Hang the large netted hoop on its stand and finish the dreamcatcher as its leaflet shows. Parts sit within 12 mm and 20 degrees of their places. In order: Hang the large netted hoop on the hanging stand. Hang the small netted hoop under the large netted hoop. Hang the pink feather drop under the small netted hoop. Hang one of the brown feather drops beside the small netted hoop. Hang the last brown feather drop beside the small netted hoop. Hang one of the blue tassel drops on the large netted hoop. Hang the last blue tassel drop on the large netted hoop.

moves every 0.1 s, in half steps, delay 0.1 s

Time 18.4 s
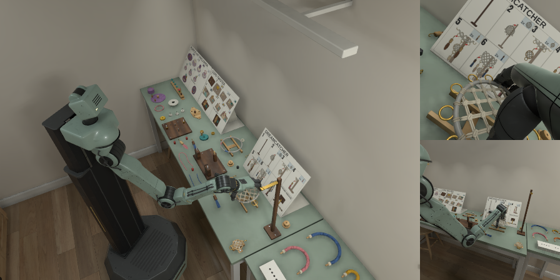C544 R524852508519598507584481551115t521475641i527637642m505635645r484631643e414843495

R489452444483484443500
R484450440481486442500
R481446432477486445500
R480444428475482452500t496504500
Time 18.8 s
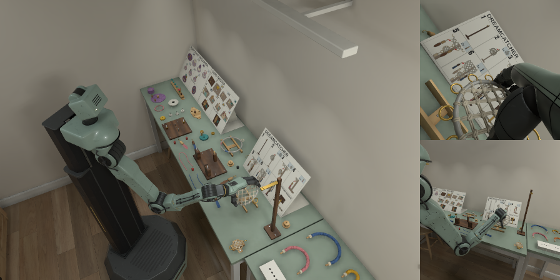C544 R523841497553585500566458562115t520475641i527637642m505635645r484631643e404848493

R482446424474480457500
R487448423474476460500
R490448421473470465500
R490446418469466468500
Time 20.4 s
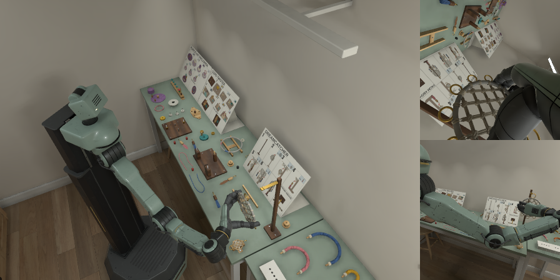C544 R520791441589510544456503590115t520474640i528636643m506634645r484630644e425810444

hold
hold
R526504516500500503500
R551504530499498506500
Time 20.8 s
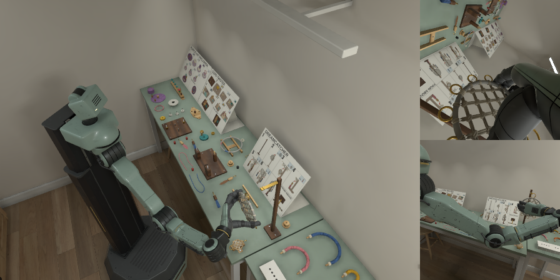C544 R521791441590511543457503590115t520474640i528636643m506634645r484630644e427809445

R557504531
R549502524r501495502
R537500518
R529498513
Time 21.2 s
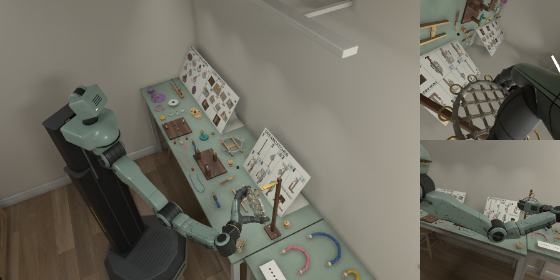C544 R533792448589513544455502589115t520474640i528636643m506634645r484630644e433804447

R523500511
R516500508
R510506503
R503510500500500500500
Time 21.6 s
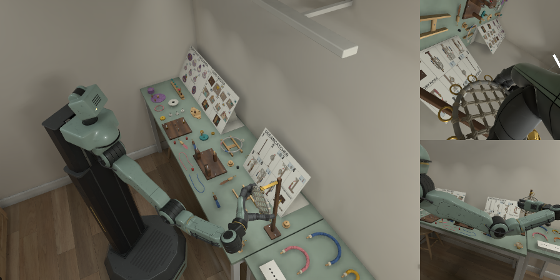C544 R537792450589513544455502590115t520474640i528636643m506634645r484630644e435802448

R499508498
R499508498
hold
R500504500
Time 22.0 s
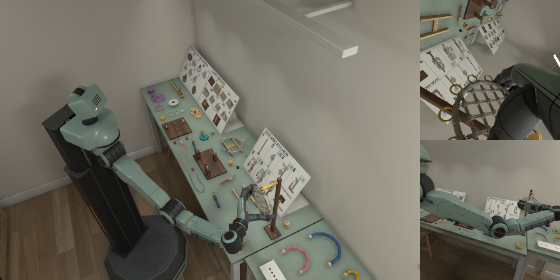C544 R537793450589513544455502589115t518474640i528636643m506634645r484630644e435802448

Rt501504501i499488504r501495501
hold
Rt504503501i499491503m500496500r501496501
Rt498501500i500497501m500499500r500499501
Rt499499500i500500501m500501500r500501500
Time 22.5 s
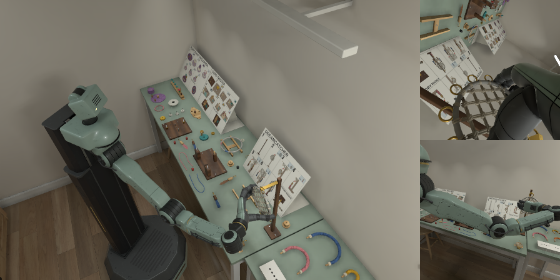C544 R537793450589513544455503589115t520475640i528637643m505635645r484631644e435802448

Rt498499499i500500499
Rt500498499i500499500m500500499
Ri500500499m500500499r500500499
Rt500497498i500503498m500503498r500502498
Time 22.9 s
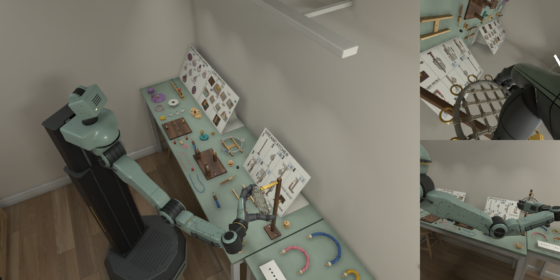C544 R537794450589513544455502590115t518472639i528638642m505636644r484633643e435802448

Rt500494496i500506495m500508494r500508494
Rt500491493i499509492m500510491r501509492
Rt501494494i499508493m500509492r501510491
Rt501499498i500504496r500507493
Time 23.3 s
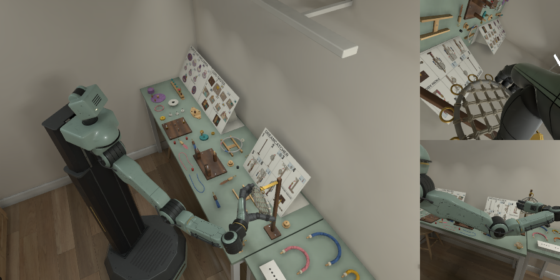C544 R537794450589513544455502590115t518462632i527647634m505647635r484642635e435802448

Rt501501500i500501499r500507494
R499500498
R489500495
R479500491r500501500
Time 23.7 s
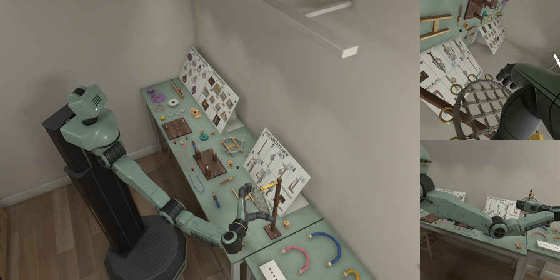C544 R536794449589513544455502590115t519463632i527648633m505649634r484649629e434803448

R466500483
R455500478
R453500480
R460500482
